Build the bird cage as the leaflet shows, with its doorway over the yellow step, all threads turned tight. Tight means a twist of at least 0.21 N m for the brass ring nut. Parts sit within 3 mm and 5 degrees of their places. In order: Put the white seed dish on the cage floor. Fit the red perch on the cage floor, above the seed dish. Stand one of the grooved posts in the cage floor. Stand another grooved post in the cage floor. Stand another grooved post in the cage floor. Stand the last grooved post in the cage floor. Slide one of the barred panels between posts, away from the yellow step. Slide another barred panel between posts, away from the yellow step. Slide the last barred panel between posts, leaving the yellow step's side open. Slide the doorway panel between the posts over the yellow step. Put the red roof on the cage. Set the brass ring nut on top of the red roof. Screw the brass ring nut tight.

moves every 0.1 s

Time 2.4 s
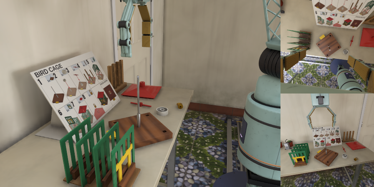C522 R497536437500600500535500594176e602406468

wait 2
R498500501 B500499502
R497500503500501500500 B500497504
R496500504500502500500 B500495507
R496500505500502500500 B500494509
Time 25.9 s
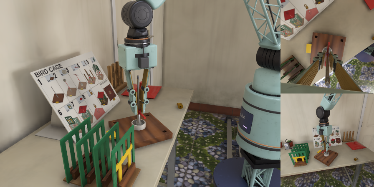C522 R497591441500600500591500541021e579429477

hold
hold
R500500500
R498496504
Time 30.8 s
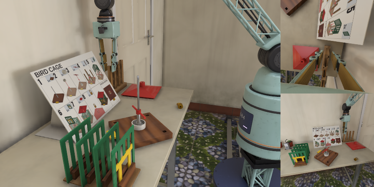C522 R456577544500600500406500534038e560438531

hold
hold
hold
R500498500
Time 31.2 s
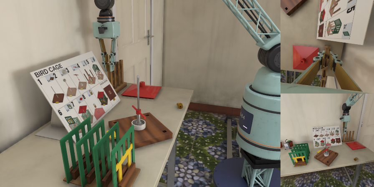C522 R456577544500600500406500534017e560438531

R500489500
R501478499
R503469497
R506464493500502500500
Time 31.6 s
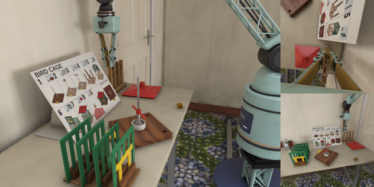C522 R457569543500600500406500534017e564435530

R513462484500504500500
R521461475500506499500
R525463469500508499500
R525466465500509499500
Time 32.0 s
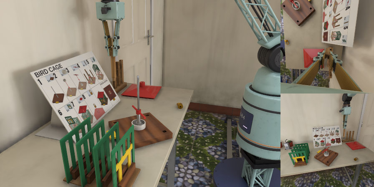C522 R465552534499600500409499542017e576425524

R524473460499509498500
R522480455499510498500
R518489451499510498500
R515495448499509499500
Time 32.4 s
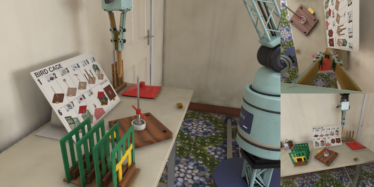C522 R474543515499600501417499555017e586419516

R512502446499509499500
R510506446499509499500
R508510446498509499500
R508512446498509499500
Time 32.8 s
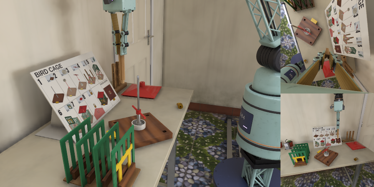C522 R479545492500600501425499566017e588418506

R507513447498508500500
R507513447498508500500
R507512447498508500500
R506512446499509500500
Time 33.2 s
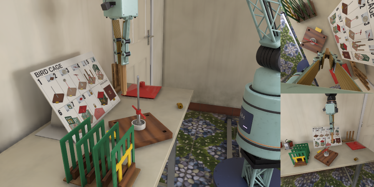C522 R482550469500600501434499575017e587420495

R506512446499509500500
R507512446498508500500
R507512447498508500500
R507512446498508500500
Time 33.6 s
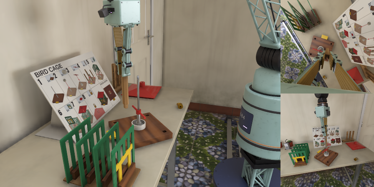C522 R484554448500600501443499582017e585423484

R506513446498508500500
R507513448498508500500
R506516453498507500500
R505520461498506500500
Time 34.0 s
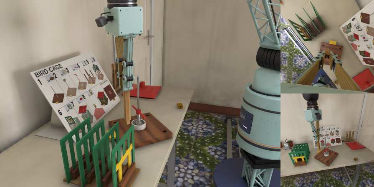C522 R487561423500600501455499589017e582428472

R503522477498504500500
R501519491
R499512498
R500505500
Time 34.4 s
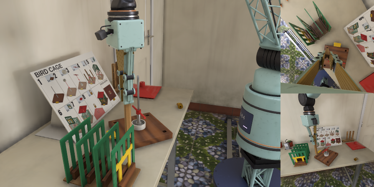C522 R488569416500600500458500591017e580431468

hold
hold
hold
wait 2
R500501500
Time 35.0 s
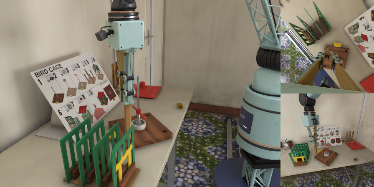C522 R488569416500600500458501591017e580431468

hold
hold
R499501501500501500500
R498504501
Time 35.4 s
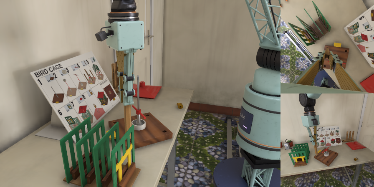C522 R488570416500600500459500591017e580431468

R499506501
R500506501
R500506500
R500506500
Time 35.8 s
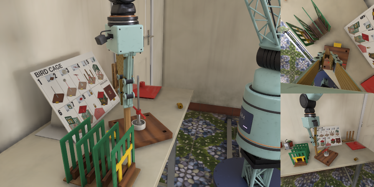C522 R487572417500600500459501591017e579432467

R500506500
R500506500501500501500
R500507499
R500507499
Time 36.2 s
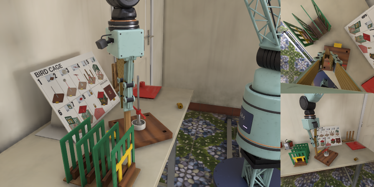C522 R487575416500600500459499591017e578433466

R500506500
R500506500
hold
R500502500
hold
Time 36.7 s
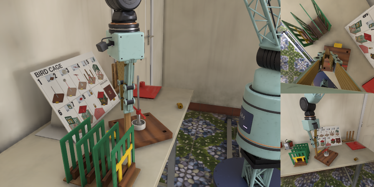C522 R488577416500600500459499591017e578434466

hold
R500502500500500500516
hold
hold
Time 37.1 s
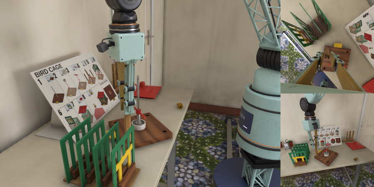C522 R488577416499600500459499591033e578434466

hold
R500494500
R500483500
R500471500
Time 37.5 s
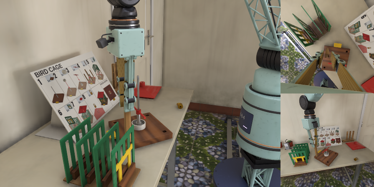C522 R488572416499600500459499591033e579433467

R500461502
R499458509501499500500
R497456521501497500500
R496465533500495499500
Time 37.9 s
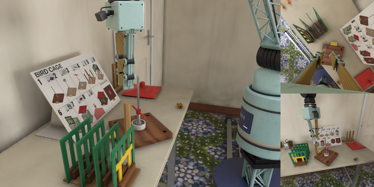C522 R487554422498600501456499590033e585427472

R494478545500494499500
R494491552500493499500
R494499555501493499500
R494503555501493499500
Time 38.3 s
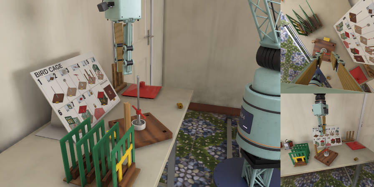C522 R485551445499600500447500585033e587422484

R493504554501492500500
R493504555501492500500
R494504555502493500500
R494504555502493500500
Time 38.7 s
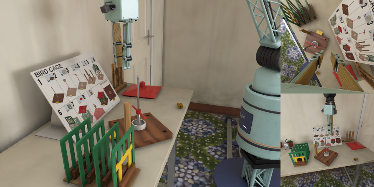C522 R482552469500600499438501578033e587420495

R494504554502492500500
R493504555502492500500
R493504554502493500500
R494503555501493500500
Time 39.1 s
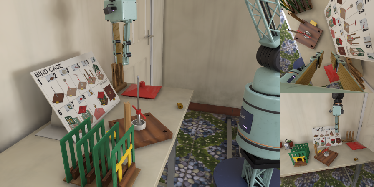C522 R479554492500600499429501570033e586419505

R494504555501492500500
R494504555502492500500
R493504554502493501500
R493504554502493501500
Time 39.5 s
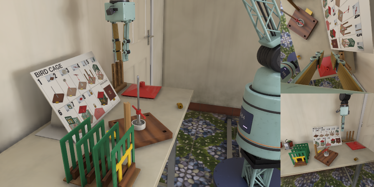C522 R477555516500600499421501562033e584420516

R494504555502492500500
R494504554502492500500
R493505554502493500500
R493504554502493500500
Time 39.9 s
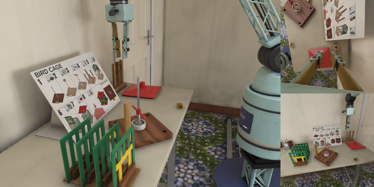C522 R474557540500600499415501552033e581422526

R493504555502493500500
R494504555502493501500
R494505554501492501500
R493504553501492500500
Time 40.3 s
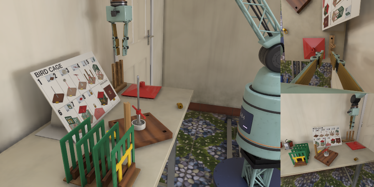C522 R472559564500600498409501541033e577426538

R493505550502493500500
R495508539502495501500
R497510524502497501500
R498512512
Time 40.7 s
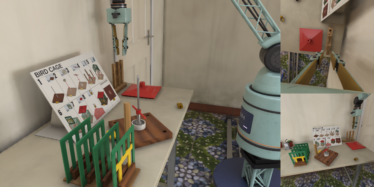C522 R470562579500600498406501535033e573430547

R499508505
R500502502
hold
hold
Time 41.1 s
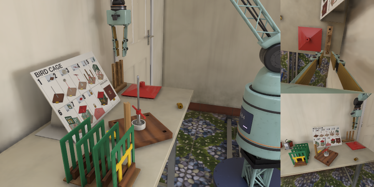C522 R470564579500600500406500535033e573431547

hold
R500509500500499500500
R499518500500498500500
R499522500
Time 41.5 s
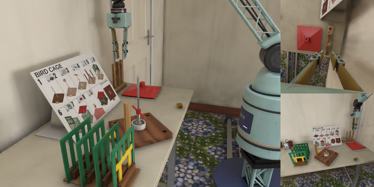C522 R470569579500600500406500534033e571432547

R500521500
R500520500
R500517500
R500509500
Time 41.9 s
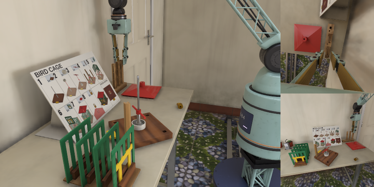C522 R470576579500600500406500534033e568435548

hold
hold
hold
R500500500500500500467
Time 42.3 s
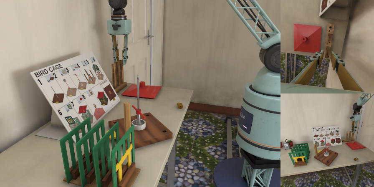C522 R470577579500600500406500534033e568435548

hold
hold
hold
hold
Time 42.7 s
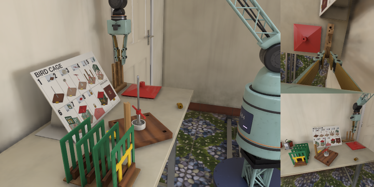C522 R470577579500600500406500534017e568435548

hold
R501494500
R501484500
R504475496500501500500
R509473489500502500500
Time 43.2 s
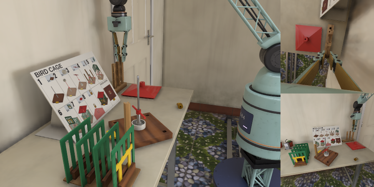C522 R470571579500600500406500534017e571432547

R518474479500504500500
R527477469500506499500
R532480462500507499500
R532484459500508499500
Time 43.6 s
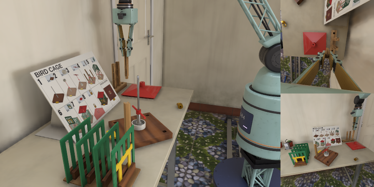C522 R481561567498600501409498542017e583422539

R529487456499508498500
R527491453498508498500
R523495451498508498500
R521497449498508498500
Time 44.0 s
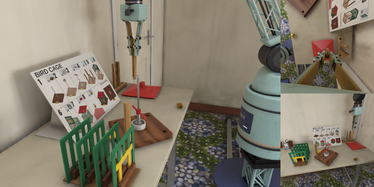C522 R491557549499600501414498551017e595414529

R518500448498508498500
R516502447498508498500
R514504446498508499500
R514505446498507499500
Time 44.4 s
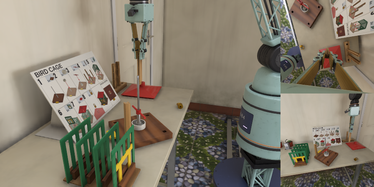C522 R499557524500600502422499563017e601411519

R513505447498507499500
R513506447498508499500
R513505446498508500500
R513505446498508500500
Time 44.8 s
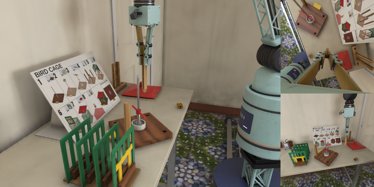C522 R505559501500600502430498571017e604410510

R513505446498508500500
R513506446498507499500
R514505446498507499500
R513505446498508499500
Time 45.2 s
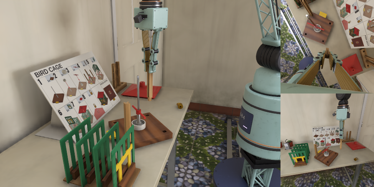C522 R511561478499600502439498579017e606410500

R513505446497508499500
R513506446497508499500
R513505446498508500500
R513505446498507500500
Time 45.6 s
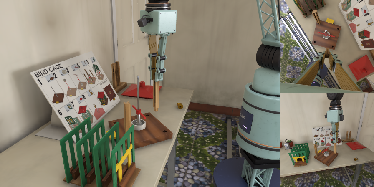C522 R516563458500600502448498585017e606411491

R513506448498507499500
R511507452498507499500
R509509462498505499500
R506512476497503500500
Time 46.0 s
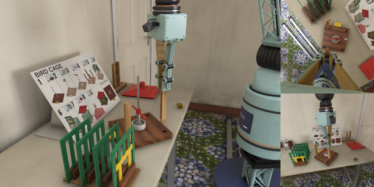C522 R521566435500600503457498590017e605413481

R502512488497502500500
R500507495
R500503498
hold
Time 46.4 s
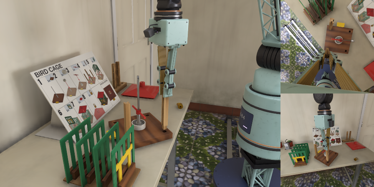C522 R522569432500600500459500591017e604414479

hold
hold
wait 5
R500503501
R500505501500501500500
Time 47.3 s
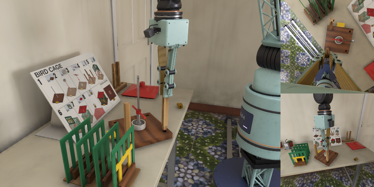C522 R522570432500600500459500591017e604414479

R500507501
R500506500
R500507500
R501507500
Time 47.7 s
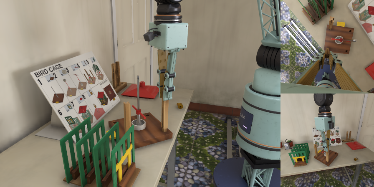C522 R522573432500600500460500591017e603415479

R500507500
R500507500
R500508500
R500507500
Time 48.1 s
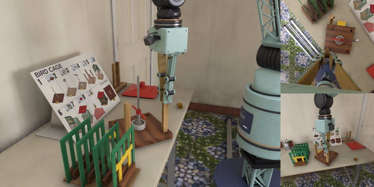C522 R522576432500600500460500591017e601416478

R500504500
hold
hold
R500502500501500500516
hold
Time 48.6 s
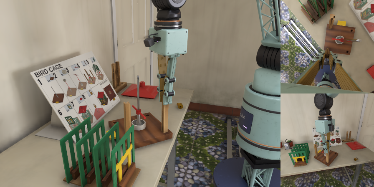C522 R522576432500600500460500591017e601416477

hold
hold
hold
hold
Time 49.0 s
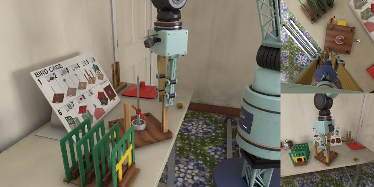C522 R522577432500600501460499591033e600416477

R500494500
R500483500
R500471501
R499462501
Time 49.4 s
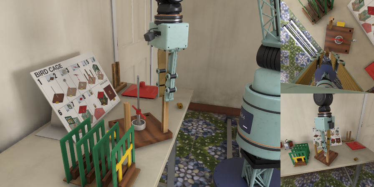C522 R522570432500600501460499591033e604414479

R496458508500498499500
R492458518500497499500
R486465530500495499500
R483478541500493499500
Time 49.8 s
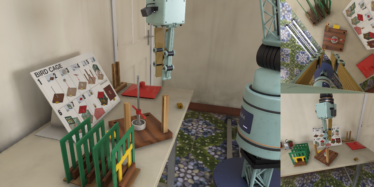C522 R519553439500600500455500589033e610410487

R479491548500492500500
R479500550501492500500
R479503550502492500500
R478506550502492500500
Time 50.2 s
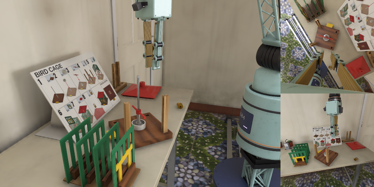C522 R510551460501600499445501583033e608409495

R479505551502492501500
R478505551502492501500
R478505551502491501500
R478506551502491501500
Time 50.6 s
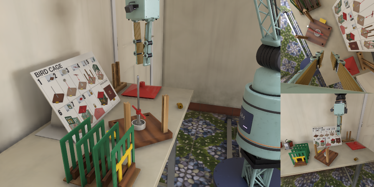C522 R501552482501600499435501576033e602411503

R479505550502492501500
R479505550502492501500
R478505551502492501500
R478505551502492501500
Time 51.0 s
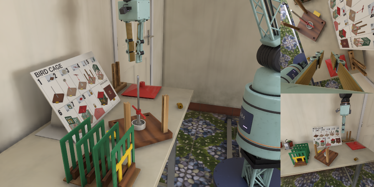C522 R492554503501600499426501567033e596413512

R478506551502492501500
R478506550502492501500
R479506551502492501500
R479506551501491501500
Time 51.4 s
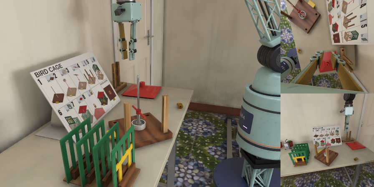C522 R483556525501600499418501558033e588418521

R479505551501491501500
R478505550502492501500
R478505550502492501500
R479505550502492501500
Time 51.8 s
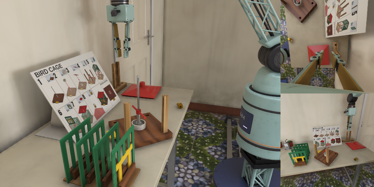C522 R474558546501600499411501546033e580423531

R479506549502492501500
R481506544502493501500
R485509534502495501500
R491512522502497501500
